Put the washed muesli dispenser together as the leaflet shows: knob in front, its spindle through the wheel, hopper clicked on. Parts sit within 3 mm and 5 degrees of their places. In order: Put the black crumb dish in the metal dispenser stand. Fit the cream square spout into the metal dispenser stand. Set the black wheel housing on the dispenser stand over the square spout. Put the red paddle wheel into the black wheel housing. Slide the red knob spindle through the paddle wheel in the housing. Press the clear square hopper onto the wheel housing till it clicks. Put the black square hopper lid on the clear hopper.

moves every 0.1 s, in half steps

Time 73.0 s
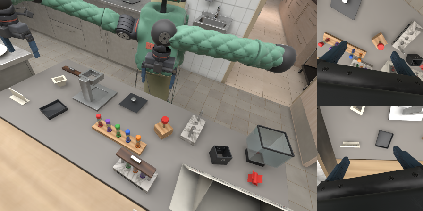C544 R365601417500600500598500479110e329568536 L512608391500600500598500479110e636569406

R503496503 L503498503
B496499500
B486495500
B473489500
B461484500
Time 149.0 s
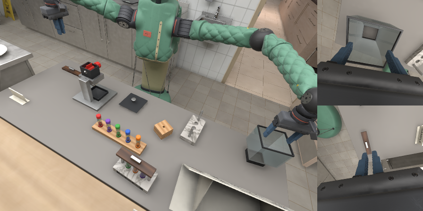C544 R382599473500600500455500411012e323562584 L639629344500600500404500528083e652574471

L501536504e489516487
L499520504
hold
hold
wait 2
L499496502500500500514
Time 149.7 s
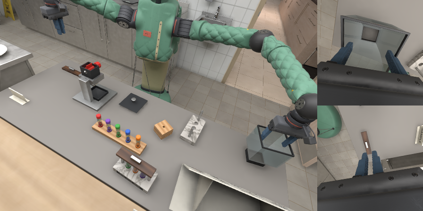C544 R382599473500600500455500411012e323562584 L639635344500600500404500527083e653576471

hold
hold
hold
hold
hold
L492472506498498499500
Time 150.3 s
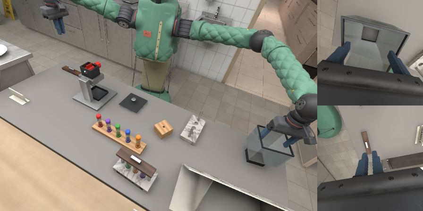C544 R382599473500600500455500411012e323562584 L639635344500600500404500527094e653576471

L480448511498496499500
L452428522500492500500
L426428533500486500500
L407430540500482500500e487464502
L402434543500480500500e485462502
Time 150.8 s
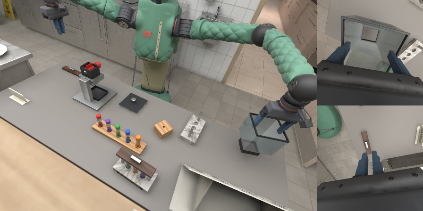C544 R382599473500600500455500411012e323562584 L623620351500600500401500517094e654569474

L399434541500480500500e480464498
L399436541500480500500e478468496
L402438543500482500500e475468493
L402436543500482500500e471466492
L400434542500482500500e466464488
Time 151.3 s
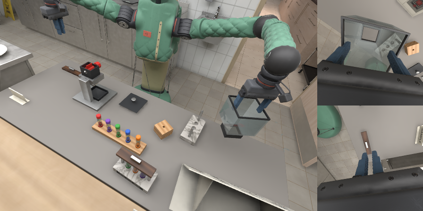C544 R382599473500600500455500411012e323562584 L598604361500600500400500499094e652559477

L399436541500480500500e462464487
L400436542500480500500e458462486
L400438542500480500500e454462485
L400436542499482502500e453462484
L398438543499482502500e451462484
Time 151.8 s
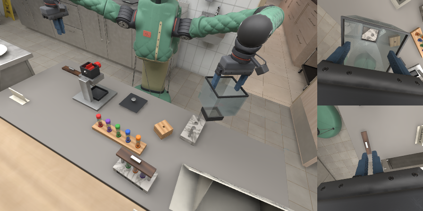C544 R382599473500600500455500411012e323562584 L572589372500600500402500482094e644549477

L400442544500480500500e447462483
L395448545500480500500e442460483
L398454543500480500500e440462483
L395460545500480500500e439464482
L391464547500480500500e435466481
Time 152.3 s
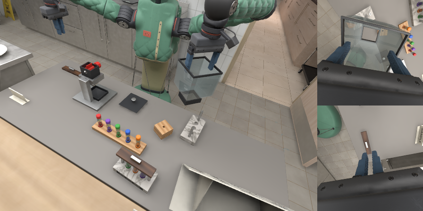C544 R382599473500600500455500411012e323562584 L545578383501600500407500464094e633538475

L393470546500480500500e434468483
L392478548500480500500e430470482
L393484546500480500500e428472481
L391492547499480502500e426474481
L391498547499480502500e423476480
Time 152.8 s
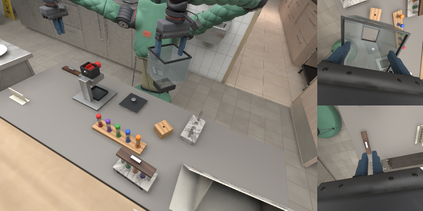C544 R382599473500600500455500411012e323562584 L517575395500600500414500448094e618529474

L391504547500480500500e420480481
L391504547500480500500e416482480
L391504547500482500500e413482483
L391504547500482500500e411482485
L392502548500482500500e408484488
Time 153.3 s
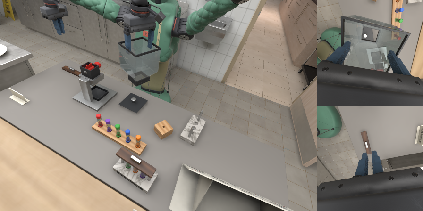C544 R381599473500600500455500411012e323562584 L488577406501600500425501434094e599522472

L392498548499480502500e405484489
L390496549499480502500e398484491
L391492547500480500500
L393490546500482500500
L393488546500482500500
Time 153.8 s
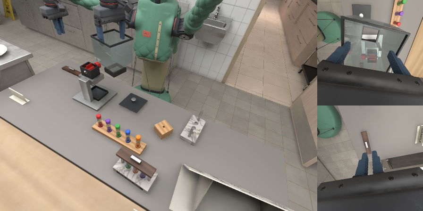C544 R381599473500600500455500411012e323562584 L459577418501600500437501422094e577516472

L393486546500480500500
L393482546499480502500
L395482547499482502500
L404488543498484499500e394500515
L423500536500486500500e407504511
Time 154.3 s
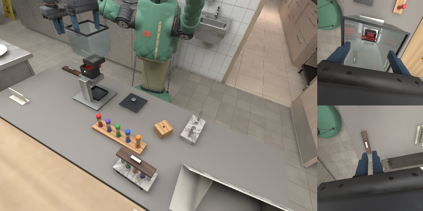C544 R382599473500600500455500411012e323561583 L432574430501600500451500413094e553513476

L442512527500488500500e428512504
L473522513
L492528506
L501520502499500502500
hold
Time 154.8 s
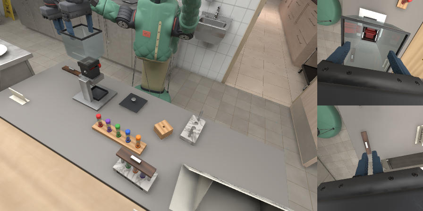C544 R382599473500600500455500411012e324561583 L426581432500600500455500411094e545514477

L503494503
hold
hold
hold
hold
L504498501
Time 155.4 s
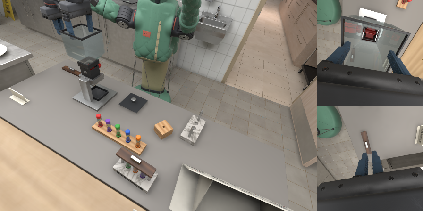C544 R382599473500600500455500411012e323561583 L426580432500600500455500411094e545514477

L504500501
L504504501
L504506501498500499500
L504508501
L501506502
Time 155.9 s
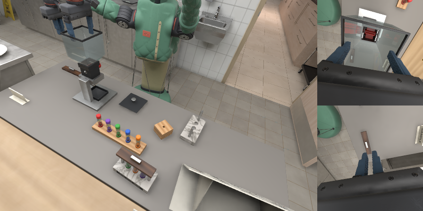C544 R382599473500600500455500411012e323561583 L426582432500600499455500411094e545514477

L502508501
hold
L502498501
hold
hold
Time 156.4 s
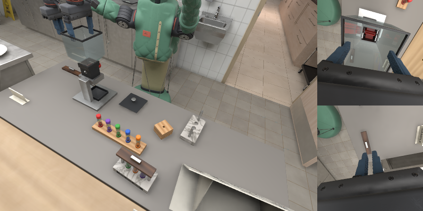C544 R382599473500600500455500411012e323561583 L426582432501600500455500411094e545515476

hold
hold
hold
L501496502
L501492502
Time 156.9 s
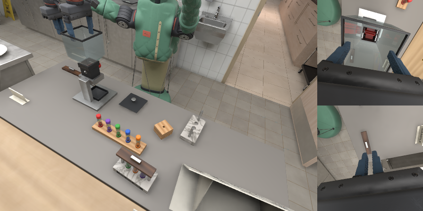C544 R382599473500600500455500411012e323561583 L426582432501600500455500411094e545515477

hold
hold
L503494503498500501500
L503498503
L504502501
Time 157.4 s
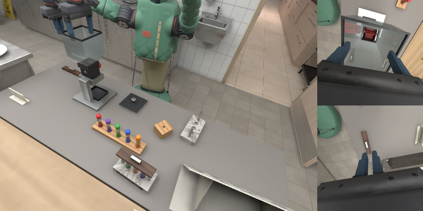C544 R382599473500600500455500411012e323561583 L426582432500600498455499411094e545514477

L504504501
L504508501
L502510501
L502498501500500500500
hold
